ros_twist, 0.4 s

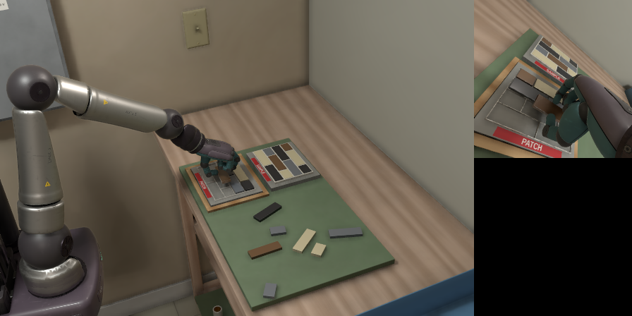R 506 228 54, 7 0 -100, 99 9 7, 11, tips 17 28 107, 18 64 108, 7 45 63, -10 43 56, -22 41 51. Base. Camera 344 -1052 969, 13 82 -56, 98 -20 -7

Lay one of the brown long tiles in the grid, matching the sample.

twist: {linear: {x: -0.004, y: 0.008, z: -0.014}, angular: {x: 0.01, y: -0.01, z: 0.07}}
gripper: {position: 0.000}
thumb: {thumb_x: 0.000, thumb_y: 0.000, thumb_z: 0.000}
index: {index_x: 0.000, index_y: 0.000, index_z: 0.000}
middle: {middle_x: 0.000, middle_y: 0.000, middle_z: 0.000}
ring: {ring_x: 0.000, ring_y: 0.000, ring_z: 0.000}
little: {little_x: 0.000, little_y: 0.000, little_z: 0.000}
cmd_vel: {linear: {x: 0.000, y: 0.000}, angular: {z: 0.000}}
